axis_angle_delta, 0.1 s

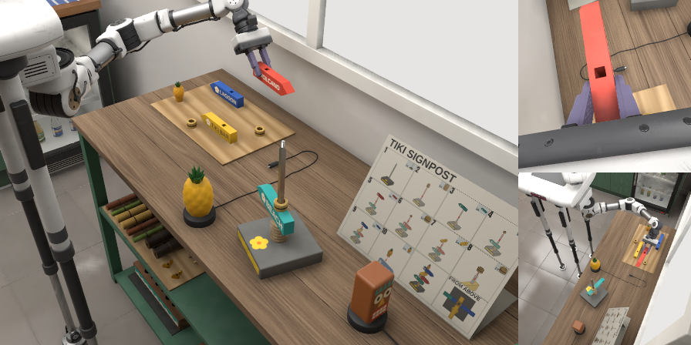R 813 -143 268, -5 -68 -73, -100 8 0, 28. Base. Camera -100 -1319 1035, 48 63 -61, 80 -60 1

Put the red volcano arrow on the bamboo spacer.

position: -2.1 -4.1 3.1; rotation: -0.34 -0.17 -0.93 1.4; gripper: 0.0
base: 0.0 0.0 0.0
